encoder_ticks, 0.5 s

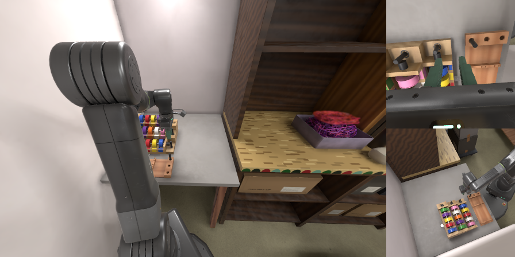R joints 25 24 88 -1 68 101, 434 -252 155, 0 -1 -100, -81 58 0, 28. Torso joints 469. Base. Camera -97 -50 618, 66 -45 -60, -56 -83 0
2336,2319,3046,2042,2826,3192,28,469,0,0,2048

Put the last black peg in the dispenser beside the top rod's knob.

2326,2284,3203,2048,2703,3201,28,469,0,0,2048
